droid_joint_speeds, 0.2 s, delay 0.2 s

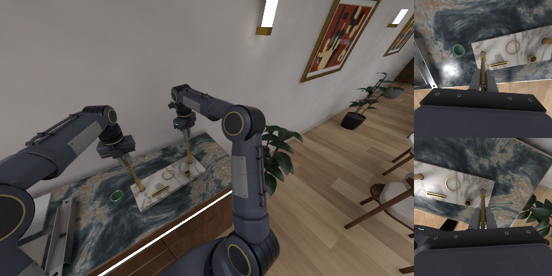R joints -2 35 5 61 -23 87 163, 566 -248 236, 0 0 -100, 42 -91 0, 12. L joints -29 42 -5 62 -15 85 -163, 536 41 236, 0 0 -100, -18 -98 0, 12. Torso joints 584. Base. Camera 46 -46 687, 65 -40 -65, -53 -85 0

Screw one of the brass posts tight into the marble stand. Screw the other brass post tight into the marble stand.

[0.00, 0.00, 0.00, 0.00, 0.00, 0.00, 0.00, 0.75, 0.00, 0.00, 0.00, -0.01, 0.00, 0.00, 0.00, 0.75, 0.000, 0.000, 0.000, 0.00]
